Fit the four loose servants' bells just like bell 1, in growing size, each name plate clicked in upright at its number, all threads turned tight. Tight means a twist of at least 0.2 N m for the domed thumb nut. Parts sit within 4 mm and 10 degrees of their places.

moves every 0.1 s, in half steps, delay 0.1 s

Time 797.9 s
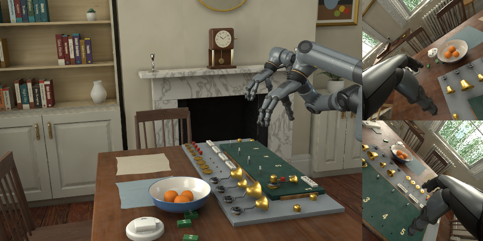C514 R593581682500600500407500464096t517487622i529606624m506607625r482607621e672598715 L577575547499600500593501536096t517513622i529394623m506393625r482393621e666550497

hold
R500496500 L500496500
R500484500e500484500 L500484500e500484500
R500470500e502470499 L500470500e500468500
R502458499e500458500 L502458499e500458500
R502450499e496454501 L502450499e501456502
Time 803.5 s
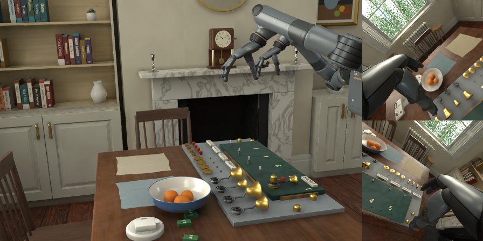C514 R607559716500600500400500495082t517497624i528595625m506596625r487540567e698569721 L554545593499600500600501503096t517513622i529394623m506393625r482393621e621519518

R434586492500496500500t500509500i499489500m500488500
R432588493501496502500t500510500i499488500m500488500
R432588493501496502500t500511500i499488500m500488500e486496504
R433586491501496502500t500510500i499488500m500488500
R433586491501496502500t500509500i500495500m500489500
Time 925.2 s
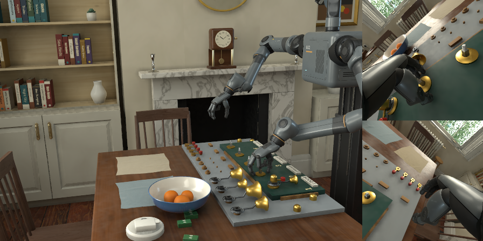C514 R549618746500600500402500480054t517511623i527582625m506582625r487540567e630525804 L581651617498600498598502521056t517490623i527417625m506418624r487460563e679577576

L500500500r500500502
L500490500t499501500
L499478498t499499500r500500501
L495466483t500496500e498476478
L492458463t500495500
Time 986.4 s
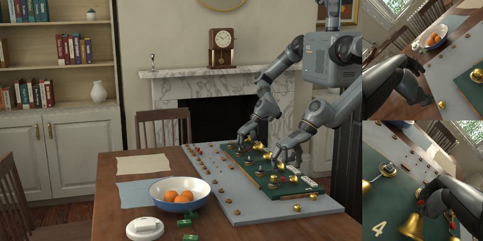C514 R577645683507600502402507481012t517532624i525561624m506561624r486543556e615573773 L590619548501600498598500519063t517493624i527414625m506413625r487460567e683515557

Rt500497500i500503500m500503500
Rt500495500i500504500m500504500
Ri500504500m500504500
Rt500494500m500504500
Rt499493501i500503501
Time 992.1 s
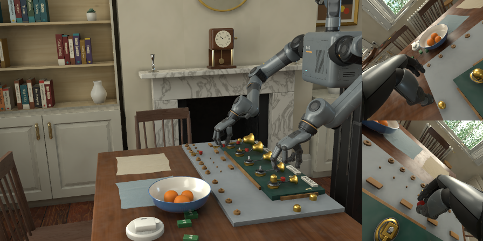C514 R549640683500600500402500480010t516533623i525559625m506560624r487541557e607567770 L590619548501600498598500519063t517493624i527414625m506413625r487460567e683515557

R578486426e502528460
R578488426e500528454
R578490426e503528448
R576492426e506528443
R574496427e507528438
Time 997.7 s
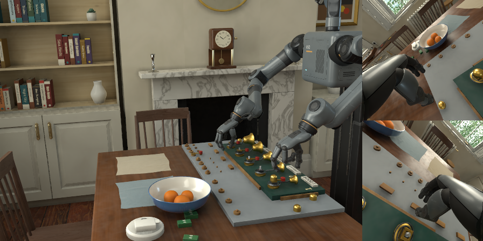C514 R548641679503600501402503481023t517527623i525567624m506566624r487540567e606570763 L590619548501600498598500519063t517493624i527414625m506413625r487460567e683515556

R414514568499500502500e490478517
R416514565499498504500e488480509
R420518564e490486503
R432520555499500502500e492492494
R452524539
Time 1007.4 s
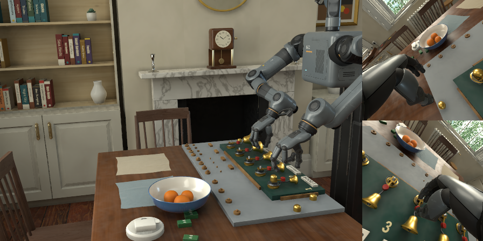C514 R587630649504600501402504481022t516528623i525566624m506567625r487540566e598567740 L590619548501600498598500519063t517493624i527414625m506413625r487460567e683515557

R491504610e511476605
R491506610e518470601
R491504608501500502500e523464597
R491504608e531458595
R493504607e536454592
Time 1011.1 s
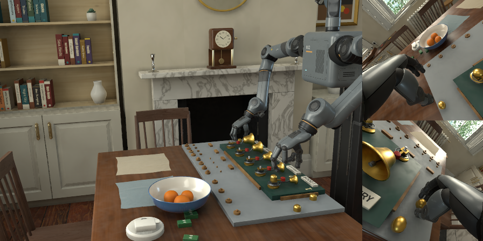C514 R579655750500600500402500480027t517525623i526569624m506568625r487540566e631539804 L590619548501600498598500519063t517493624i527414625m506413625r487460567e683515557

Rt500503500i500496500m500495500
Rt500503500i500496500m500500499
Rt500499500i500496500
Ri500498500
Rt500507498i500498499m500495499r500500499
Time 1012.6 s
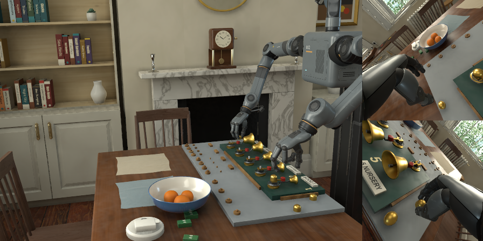C514 R577648747499600501420500440018t517529623i525563624m506564625r487540559e634535806 L590619548501600498598500519063t517493624i527414625m506413625r487460567e683515557

R489486482499452498500r500501499
R484480471500436500500r500501499
R479476460498420501500r500501499
R476478455498410501500
R478480454500406500500
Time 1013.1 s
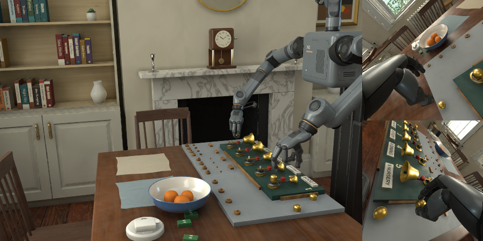C514 R574644739500600500470500405018t517529623i525563624m506564624r487542557e638546804 L590619549501600498598500519063t517493624i527414625m506413625r487460567e683515557

R478480454500406500500
R480480454500404500500
R480480454502404499500
R478482454502404499500
R478482454502406499500
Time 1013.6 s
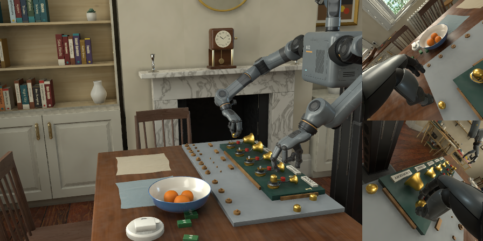C514 R567639727499600500556500417018t517529623i525563624m506564624r487542557e618555790 L590619549501600498598500519063t517493624i527414625m506413625r487460567e683515557

R480484454502408501500
R481486458502412501500
R484490461502416501500
R485494467502420501500
R487500474502424501500
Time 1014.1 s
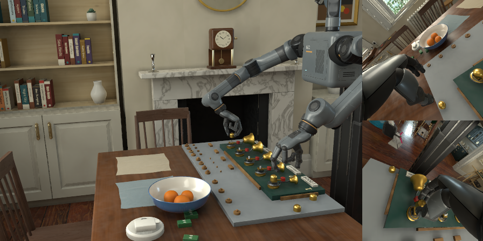C514 R562636716499600500599501487018t517529623i525563624m506564624r487542557e598555767 L590619548501600498598500520063t517493624i527414625m506413625r487460567e683515557

R492504484502426499500
R496506491502438499500
R499504496502468501500
hold
R500498500500500500500
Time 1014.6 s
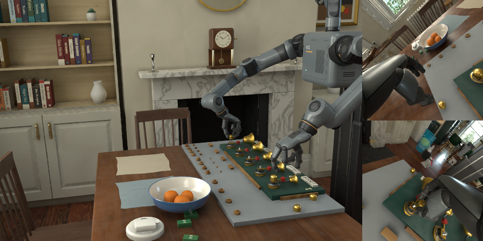C514 R560637712499600501593501536018t517529623i525563624m506564624r487542557e592553754 L590619548501600498598500519063t517493624i527414625m506413625r487460567e683515557

hold
R500500500
R499502502m500488495r500501499
R498508507
R498512509
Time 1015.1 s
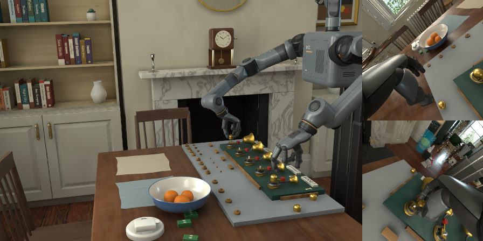C514 R560637713499600501593500536018t517529623i525563624m506564624r486543556e592553754 L590619548501600498598500519063t517493624i527414625m506413625r487460567e683515557

R498514507
R499516502
R500514500
R502514499
hold
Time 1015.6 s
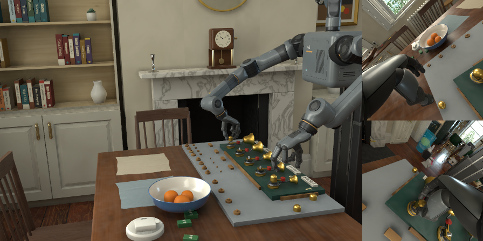C514 R560640714499600501593500536018t517528623i525562624m506563624r486543556e592554753 L590619548500600498598500519063t517493624i527414625m506413625r487460567e683515557

hold
R500504500i500494498
R502496499
R502490499
R501484502
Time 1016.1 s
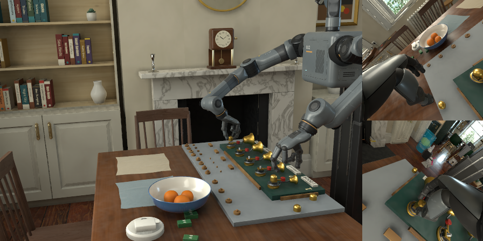C514 R560639714499600501593500536018t517528623i525562624m506563624r486543556e592554753 L590619548501600498598500519063t517493624i527414625m506413625r487460567e683515557

R501486502
hold
hold
hold
R499506498
R499512498
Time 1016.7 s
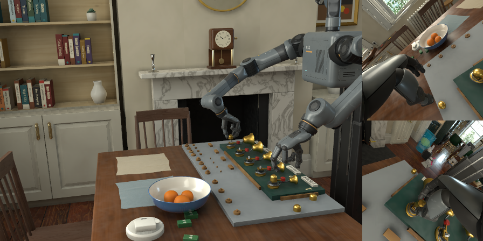C514 R560637714499600501593500536018t517528623i525563624m506563624r486543556e592553755 L590619548501600498598500519063t517493624i527414625m506413625r487460567e683515557

R501514498
R500514500
R500512500
R500514500
hold
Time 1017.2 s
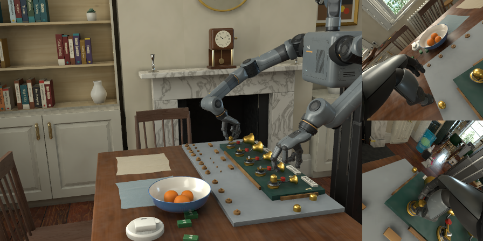C514 R560640713499600501593500536018t517528623i525562624m506563624r486543556e592554753 L590619548500600498598500519063t517493624i527414625m506413625r487460567e683515557

hold
hold
hold
Rt502521493i499491498m500486494
Rt502523492i499490497m500485493e493484498
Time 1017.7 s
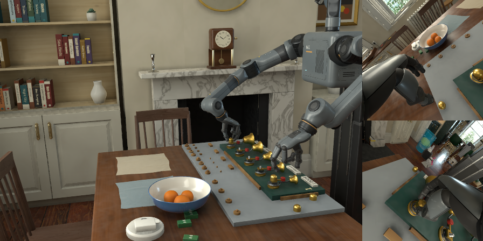C514 R560642714499600501593500536018t517529623i525563624m506564624r486543556e593555752 L590619549501600498598500519063t517493624i527414625m506413625r487460567e683515557

Re486470493
Re485468491
Re485464489
Re484464486
Re485464483
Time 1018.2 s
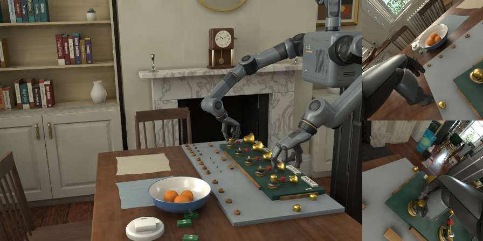C514 R560642714499600501593500536018t517529623i525563624m506564624r486543556e589548750 L590619548501600498598500519063t517493624i527414625m506413625r487460567e683515557

Re487466481
Re489466480
Re491468480
R498498501501510502500e493474487
R498498501500534500500
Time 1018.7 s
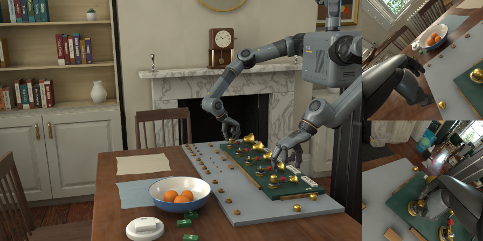C514 R560642714499600501593500536018t517529623i525563624m506564624r486543556e586539745 L590619548501600498598500519063t517493624i527414625m506413625r487460567e683515557

R499498502500560500500
R501500502498584501500
R501500502498598501500e516500568
R501498502498604501500
R501500502500606500500
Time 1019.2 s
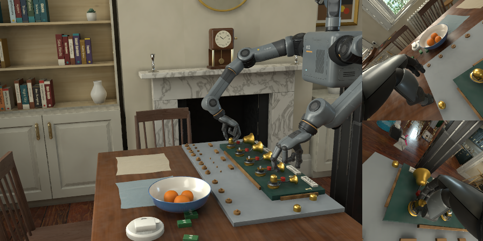C514 R561642714499600501597501477017t517529623i525563624m506564624r486543556e588539755 L590619548501600498598500519063t517493624i527414625m506413625r487460567e683515556

R500500500500604500500
R501500502499604502500
R501500502499606502500
R500500500498606501500
R500500500500604500500
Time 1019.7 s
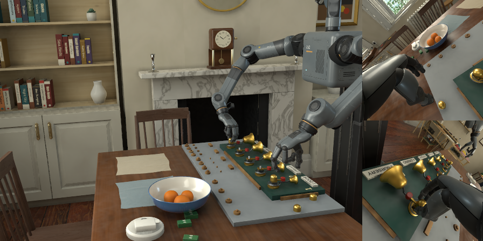C514 R561642713500600502534502406017t517529623i525563624m506564624r486543556e597536777 L590619548501600498598500519063t517493624i527414625m506413625r487460567e683515557

R500500500500604500500
R500500500499606502500
R500500500499606502500e520494522
R500500500500604500500
R500500500500604500500
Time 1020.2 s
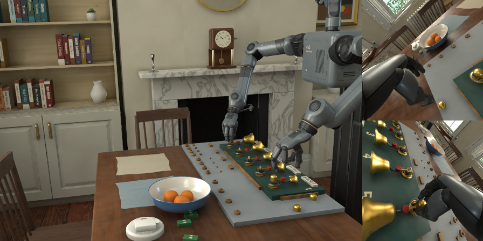C514 R561642713500600501441501419017t517529623i525562624m506564624r486543556e606533788 L590619548501600498598500519063t517493624i527414625m506413625r487460567e683515556

R500500500501604502500
R499500498501604502500e485542473
R499500498501604502500
R501502498500602500500e477554450
R501502498500602500500
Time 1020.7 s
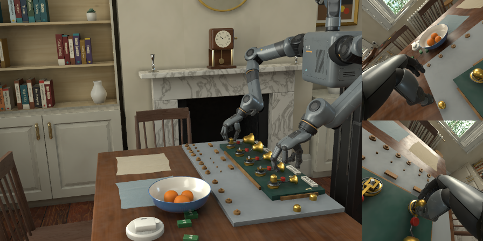C514 R561642712500600500400500505017t517529623i525562624m506564624r486543556e603542783 L590619548501600498598500520063t517493624i527414625m506413625r487460567e683515556

R501500498502598499500e483556442
R503500497502586499500
R503500497500566500500
R505500497500534500500e494516477
hold
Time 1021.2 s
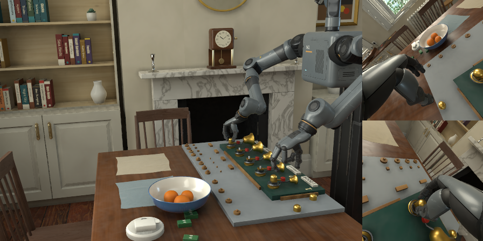C514 R560642712500600500436500577017t517529623i525563624m506564624r486543556e600555770 L590619548501600498598500519063t517493624i527414625m506413625r487460567e683515557

hold
R503498497498498501500t501519494i499492498m500486494
R502498499498492501500t500508498i500496499m500494498
R502496499498474501500t500499500i500501500m500501500
R502492499498452501500t500499500
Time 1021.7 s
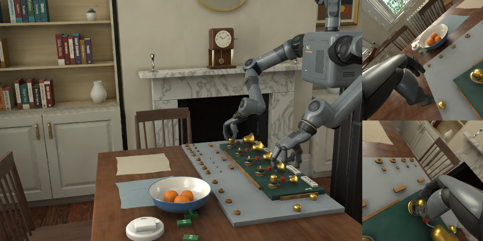C514 R560642712500600501437500578018t518529623i525563624m506564624r486543556e599555770 L590619548501600498598500519063t517493624i527414625m506413625r487460567e683515557

R501492498498426501500t500499500i500501500m500502500e509458543
R501496498498406501500t500498500i500501500m500502500e514446552
R502498499498398501500t500496500i500503500m500504500
R502500501498396501500e524444552
R502498501498396499500i500503500m500502500r500499502
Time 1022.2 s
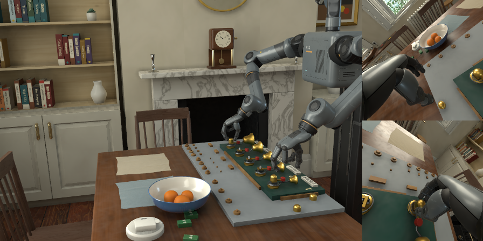C514 R561641712500600500402500518024t518526623i525566625m506568624r486543556e603544781 L590619548501600498598500519063t517493624i527414625m506413625r487460567e683515557

R502498501499396498500t499499500i500502500r500498506
R501500502500394500500i500502500r500497507
R501500502498394501500m500501500r500498507
R501500504498396499500r500499505
R499498504499396498500
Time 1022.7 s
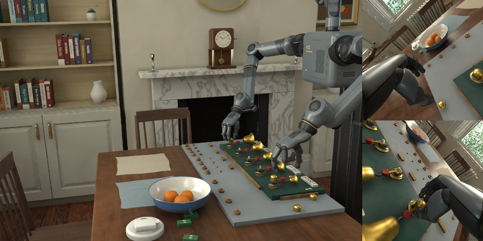C514 R561641712499600501431500427030t517523623i526570625m506570624r487540563e607533789 L590619548501600498598500519063t517493624i527414625m506413625r487460567e683515557

R497498503499396498500e472502470
R496500501499396498500r500500501
R496500501499396498500
R496498501499396498500
R496498499501396498500
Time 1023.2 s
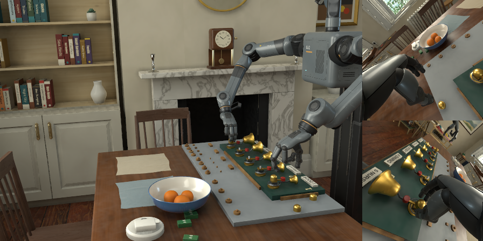C514 R561641714499600501523501403030t517523623i526570625m506571624r487540566e599534780 L590619548501600498598500519063t517493624i527414625m506413625r487460567e683515557

R498498499502396499500
R498498499502396499500
R497498497502396499500
R497502497502396499500e472504410
R497504497502398499500
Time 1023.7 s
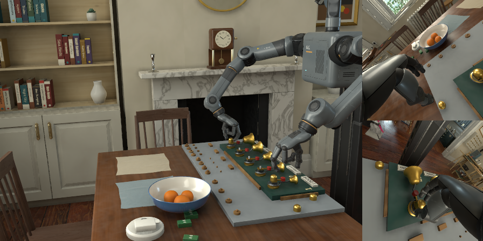C514 R561641714499600500594501465030t517523623i526570625m506571624r487540566e589538759 L590619548501600498598500520063t517493624i527414625m506413625r487460567e683515557

R497504497502408499500
R497504497502426499500
R499502498502456499500
R499500498
hold
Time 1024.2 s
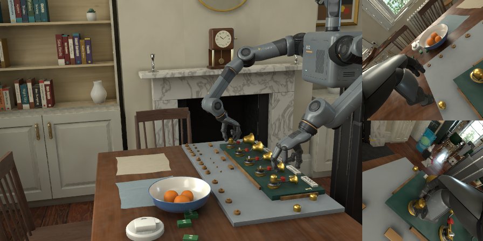C514 R560642714499600501593501537030t517523623i526570625m506571624r487540566e585537743 L590619548501600498598500520063t517493624i527414625m506413625r487460567e683515557

hold
hold
hold
R501500498
hold
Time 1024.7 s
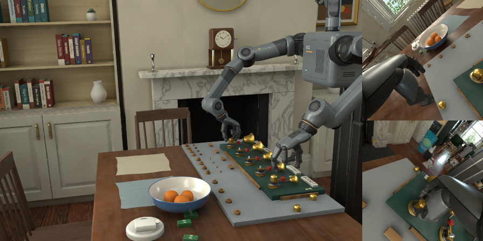C514 R560642714499600501593500538030t517523623i526570625m506571624r487540566e585537743 L590619548501600498598500519063t517493624i527414625m506413625r487460567e683515557

hold
hold
Rt500504500i500495500m500495500
hold
R500502500i500495500m500495500
R500502500500502500500t500503500i500495500m500495500
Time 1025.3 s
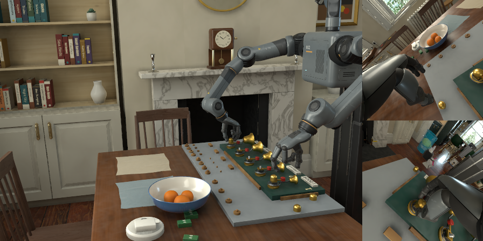C514 R560642713499600501593500537023t517527623i525566625m506567625r487540566e585537743 L590619548501600498598500519063t517493624i527414625m506413625r487460567e683515557

R500500500500506500500t500503500i500499500m500501500
R500500500498512501500t500500501i500501500m500501500
R500500500498532501500t501507498i500495498m500495498r500501499
R501500502500554500500t502516495i499490497m500490496r500500497
R501500502500578500500t501514496i499491498m500492498
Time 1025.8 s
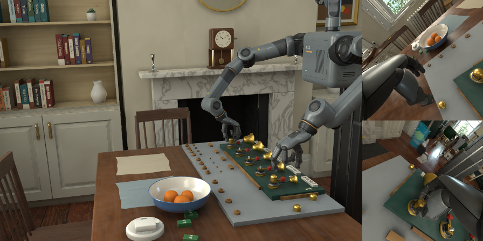C514 R560642713499600501598501520020t517529623i525565625m506565624r487540566e586538745 L590619548501600498598500519063t517493624i527414625m506413625r487460567e683515557

R502498501500596500500t502514496i499491498m500493498r500500497e515500566
R502498501498602501500t502516495i499490497m500492497r500500497
R502500501498602501500t503519493i499489496m500491496r500500497
R502500501498602501500t503522493i499488496m500490496r500500497
R502498501500602500500t503523492i499488496m500489496r500500497
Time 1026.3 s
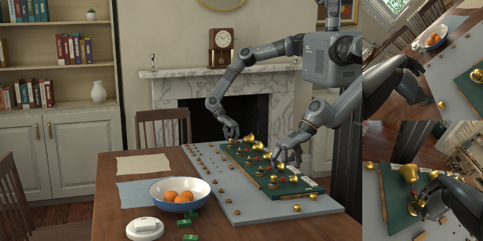C514 R561642713500600501576501435018t516529623i525564624m506564624r487540561e590539763 L590619548501600498598500519063t517493624i527414625m506413625r487460567e683515557

R504498499500604500500e541480576
R504498499498604501500r500501498
R504498499499602502500
R504498499499602502500
R503498497498604501500t504523492r500501499
